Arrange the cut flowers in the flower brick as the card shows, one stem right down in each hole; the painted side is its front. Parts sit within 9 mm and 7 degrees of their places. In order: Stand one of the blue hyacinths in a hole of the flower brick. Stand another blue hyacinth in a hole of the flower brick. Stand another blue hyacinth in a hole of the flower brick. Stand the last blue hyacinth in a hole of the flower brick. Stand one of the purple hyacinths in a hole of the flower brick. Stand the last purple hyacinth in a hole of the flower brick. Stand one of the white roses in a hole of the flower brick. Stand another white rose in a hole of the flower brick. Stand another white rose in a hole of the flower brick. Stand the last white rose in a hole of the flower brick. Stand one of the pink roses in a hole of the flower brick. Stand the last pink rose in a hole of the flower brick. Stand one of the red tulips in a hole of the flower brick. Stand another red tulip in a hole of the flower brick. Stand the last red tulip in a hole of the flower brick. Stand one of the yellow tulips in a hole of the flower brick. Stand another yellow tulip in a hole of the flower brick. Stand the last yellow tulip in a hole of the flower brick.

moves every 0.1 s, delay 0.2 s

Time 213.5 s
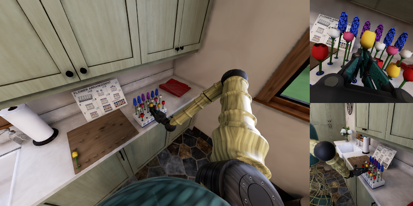C540 R492662413436500577577500564005e606568373

hold
R499500500
hold
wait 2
R500503499
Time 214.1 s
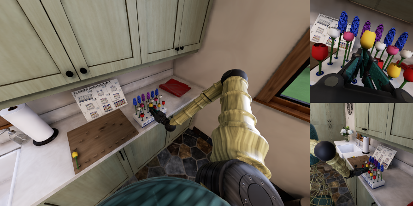C540 R492662413436500577577500564005e606569373

R500506499
R499509500
R499512500
R500516499
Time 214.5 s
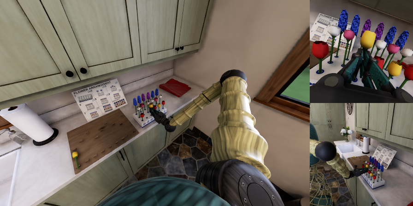C540 R492664413436500577577500564005e604570374

R500519499
R499518500
R499514500
R500507499
